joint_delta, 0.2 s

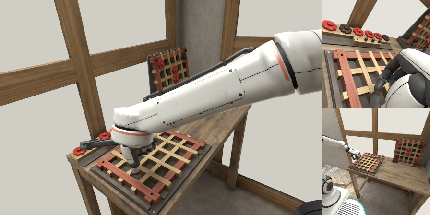R joints -13 -4 122 -64 60 76, 564 -11 80, 6 -4 -100, 63 -77 7, 1, tips 24 50 154, 26 80 157, 9 64 89, -14 60 80, -31 60 72. Torso joints 342. Base. Camera 213 332 524, 50 -75 -44, -84 -53 -6

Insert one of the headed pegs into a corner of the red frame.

R460438559501538505499t501505498i501496499m500500500r500500500l501500500
